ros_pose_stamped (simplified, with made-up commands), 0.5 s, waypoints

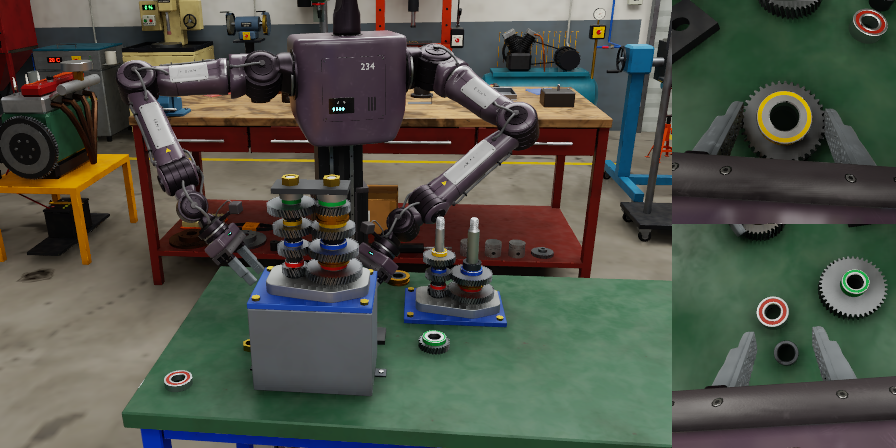R 360 -292 70, 24 61 -76, 94 -35 0, 52. L 412 -79 17, 25 -69 -68, -94 -34 0, 74. Base. Camera 1747 -346 719, -92 16 -36, 18 98 -2
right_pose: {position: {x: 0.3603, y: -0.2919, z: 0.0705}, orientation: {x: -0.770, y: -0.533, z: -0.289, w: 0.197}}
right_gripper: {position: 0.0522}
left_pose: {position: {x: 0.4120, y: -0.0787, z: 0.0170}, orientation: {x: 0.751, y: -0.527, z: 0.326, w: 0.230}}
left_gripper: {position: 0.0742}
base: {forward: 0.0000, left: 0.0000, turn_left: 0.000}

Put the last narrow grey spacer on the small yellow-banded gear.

right_pose: {position: {x: 0.3606, y: -0.2921, z: 0.0705}, orientation: {x: -0.771, y: -0.533, z: -0.289, w: 0.196}}
left_pose: {position: {x: 0.4163, y: -0.0703, z: 0.0478}, orientation: {x: 0.751, y: -0.527, z: 0.326, w: 0.229}}
left_gripper: {position: 0.0642}
base: {forward: 0.0000, left: 0.0001, turn_left: 0.000}
